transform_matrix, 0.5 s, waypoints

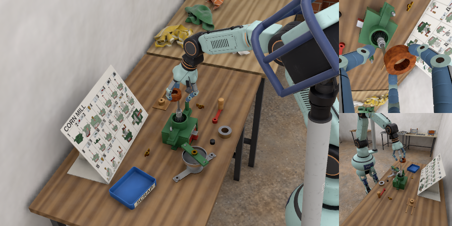R 577 98 1080, 31 14 -94, 86 37 34, 64, tips 0 -47 147, 35 13 150, -34 13 150. Base. Camera -318 901 2075, 56 -48 -67, -68 -73 -6
matrix: -0.394 0.864 0.313 0.577 0.919 0.370 0.135 0.098 0.001 0.341 -0.940 1.080; gripper: 0.064; thumb: 0.000 -0.047 0.147; index: 0.035 0.013 0.150; middle: -0.034 0.013 0.150
base: 0.000 0.000 0.000

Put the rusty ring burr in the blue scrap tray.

matrix: -0.109 0.961 0.254 0.526 0.994 0.101 0.043 0.262 0.016 0.257 -0.966 0.977; gripper: 0.050; index: 0.015 0.009 0.146; middle: -0.014 0.009 0.146
